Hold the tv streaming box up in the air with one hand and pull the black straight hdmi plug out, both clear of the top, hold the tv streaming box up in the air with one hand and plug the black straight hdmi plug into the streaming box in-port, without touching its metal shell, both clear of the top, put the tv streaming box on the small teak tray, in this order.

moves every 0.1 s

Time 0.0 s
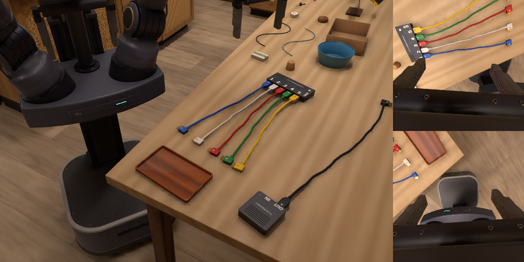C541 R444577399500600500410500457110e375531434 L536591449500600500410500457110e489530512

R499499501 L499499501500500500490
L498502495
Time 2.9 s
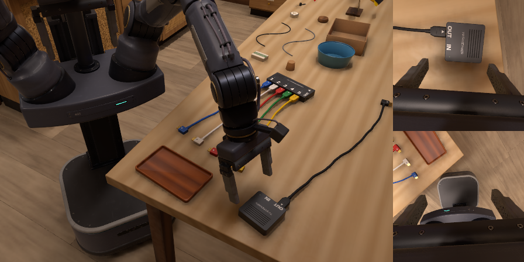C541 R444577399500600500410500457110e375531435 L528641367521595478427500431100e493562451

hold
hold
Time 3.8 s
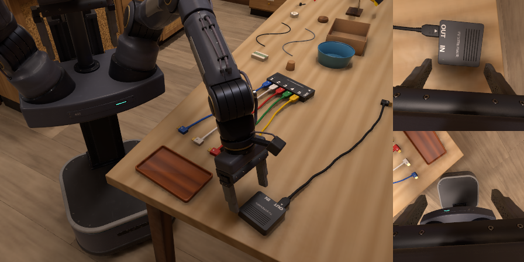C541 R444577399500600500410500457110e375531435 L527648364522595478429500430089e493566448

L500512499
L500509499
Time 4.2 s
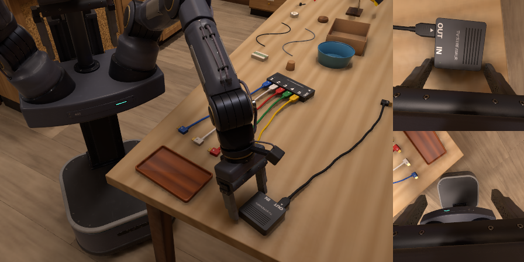C541 R444577399500600500410500457110e375531435 L528653363522595478429500430089e493569446

L500501501
L500500501
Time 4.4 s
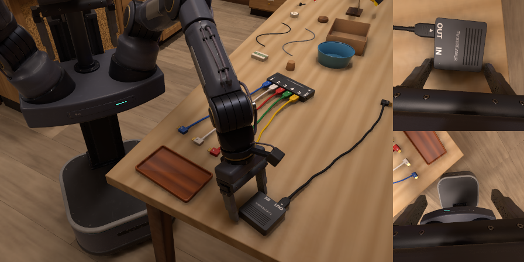C541 R444577399500600500410500457110e375531435 L528653363522595478429500430089e493569446

L500499501499500500466
hold
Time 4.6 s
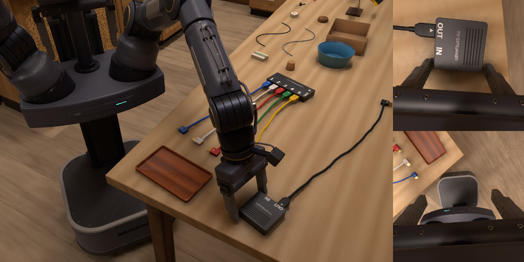C541 R444577399500600500410500457110e375531435 L528653363522595478429500430089e493569446

L499499501500500500500
hold
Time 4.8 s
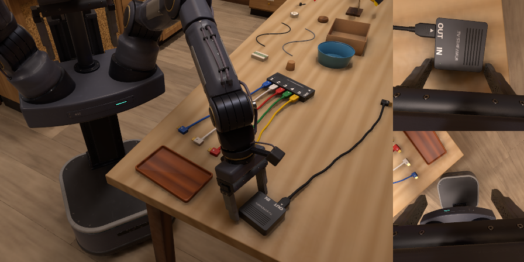C541 R444577399500600500410500457110e375531435 L528653363522595478429500430089e493569447

hold
hold
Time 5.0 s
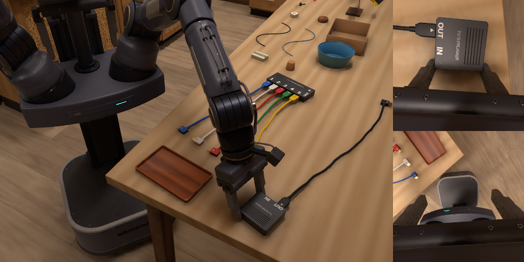C541 R444577399500600500410500457110e375531435 L528653363522595478429500430074e493569446

hold
hold
R503503500502499498460 L498492503500502500500
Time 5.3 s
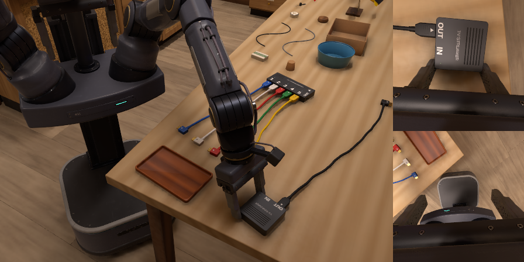C541 R444577399500600500410500457110e375531435 L528653363522595478429500430074e493569446

R506508500505498496460 L495484506499505500500
R510513499508496493460 L493475510499508500500
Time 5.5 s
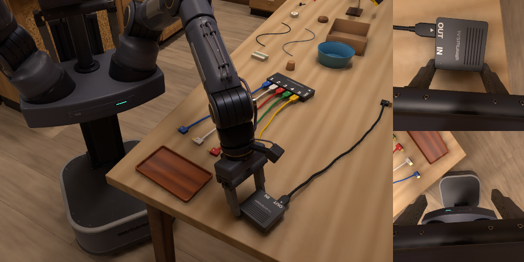C541 R445579399502600504410504456105e375531433 L527651364521595477427500432074e493566448

R513517499511495491460 L490471514499511500500
R515520498513494490460 L487470518499515499500
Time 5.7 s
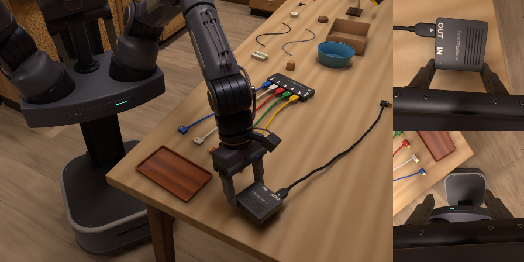C541 R448582399508599511413512453076e375533431 L525645367519595475422499438074e494561452

R516521498513494490460 L484474522499518499500
R516520498513494489464 L483480523499519500500
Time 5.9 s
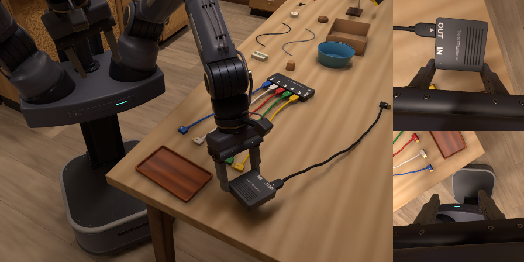C541 R451587398514597521416523451058e376535427 L522640371516595472414499448074e495555459

R516520497513494488500 L483485523499519500500
R516521495513494488500 L482488524499519500500
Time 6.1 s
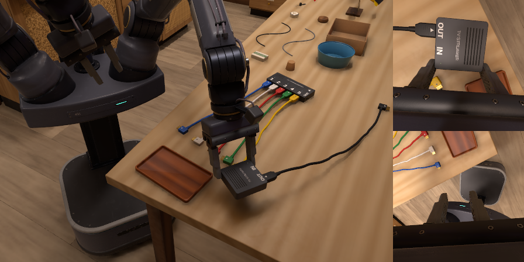C541 R455591397521593531421535450034e377538422 L519637376512594469408499461074e496550465

R515519495513494488500 L482491524499519499500
R514519495513494488500 L483493524499519499500
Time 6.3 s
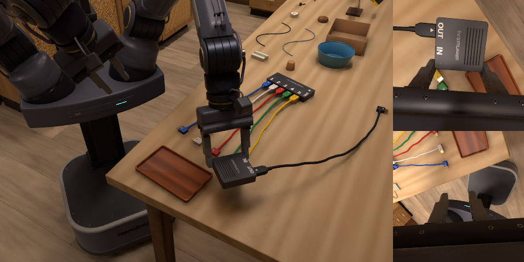C541 R458595396527587541426546450034e378542417 L515635381508594467403499474074e497547471

R514519494512495488500 L483494523499519500500
R514519493512495487500 L483495524499519500500
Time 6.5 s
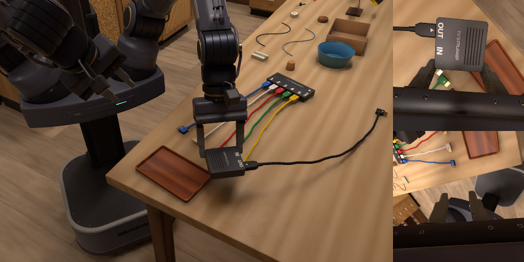C541 R462600395532581550433556452034e379546412 L511634386504594465401499488074e499544476

R513518492512495487500 L483496524499518500500
R513519493512495487500 L482496524499519500500
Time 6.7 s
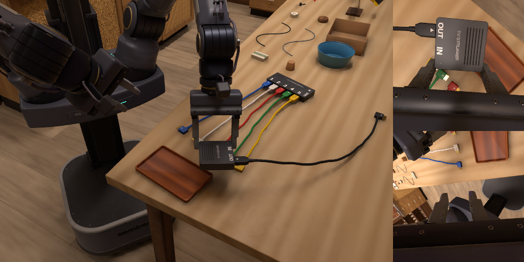C541 R464603393537573557440566455034e381552407 L508633390499593465400499501074e500543481

R514519494512496487500 L482496524499519500500
R515518495512497486500 L483496524499519500500
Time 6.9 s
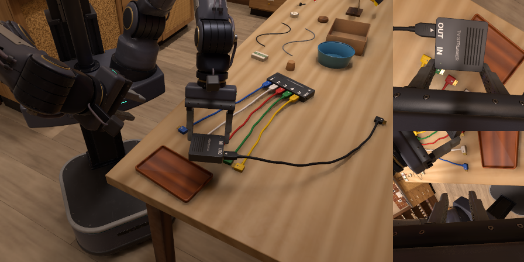C541 R468608391542564565448575460034e382558402 L504633395494593464401500515074e501541486

R515518496511497486500 L483496524499519500500
R516518498511497486500 L483496525499519500500
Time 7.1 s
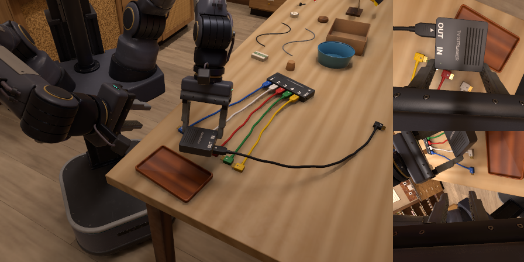C541 R471612390546553571457583465034e384565397 L501632400489593465404500529074e502540490

R517518499511497486500 L482496525499519500500
R518519500512497486500 L482496525499519499500
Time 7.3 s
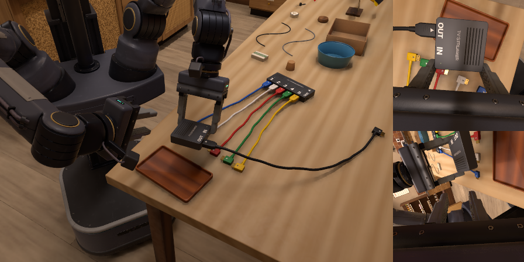C541 R475615390549543576466590471034e386573394 L497631405485593466409500541074e502539495

R518519500511497486500 L483496524499519499500
R518517501510498486500 L485497521499516500500
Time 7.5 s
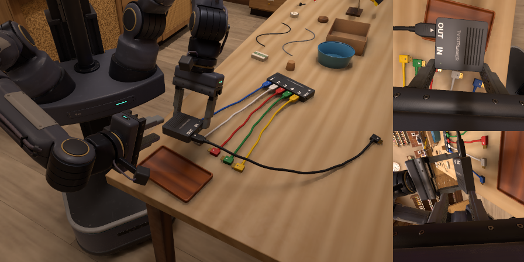C541 R479619390551531580476595478034e389583391 L494631410481593468416501554074e502539498

R516515502510499487500 L487497518499513500500
R513513502509499489500 L490498514499510500500
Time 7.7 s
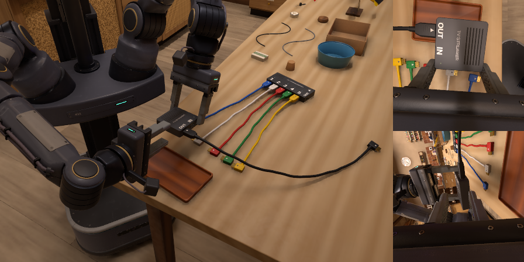C541 R482623390553520583486598485034e393591390 L491630414478592469421502562074e502538501

R510510501506499492500 L493497511499508500500
R507507501504499494500
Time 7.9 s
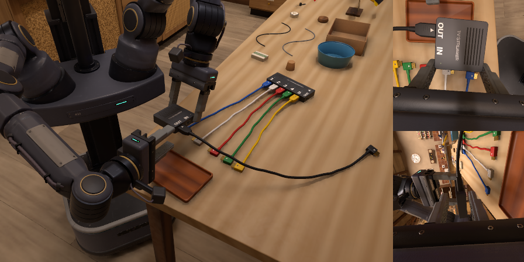C541 R485625390553513584492599490034e396597390 L490630416476592470425502566074e501537503

R505504502503500496500 L498499502
R502502501502500498500 Le505503499
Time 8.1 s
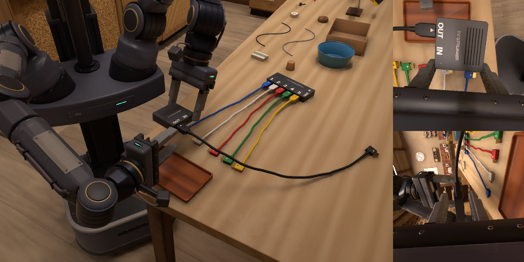C541 R486626390553509584495600492034e397600390 L490630417476592470426502567074e501537503

L499499501500501500500
hold
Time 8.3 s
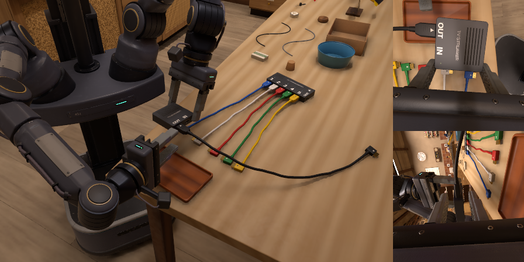C541 R486627390553508585496600493034e398601390 L490630417475592471426502567074e502538503

hold
hold
